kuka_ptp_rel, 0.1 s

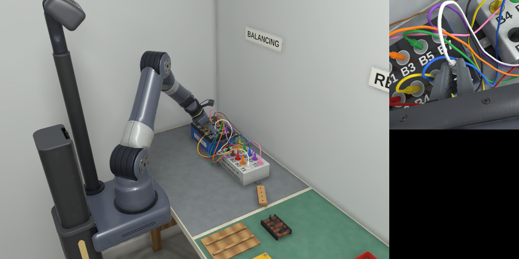R joints -38 47 83 -49 39 91, 566 263 128, 55 -17 -82, -29 -96 0, 10. Torso joints 550. Base. Camera -210 -995 966, 41 77 -49, 87 -49 -4

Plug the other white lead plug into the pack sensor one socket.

PTP_REL {A1 -0.03, A2 0.19, A3 -0.05, A4 -0.13, A5 -0.07, A6 0.19}
GRIP(0.1)
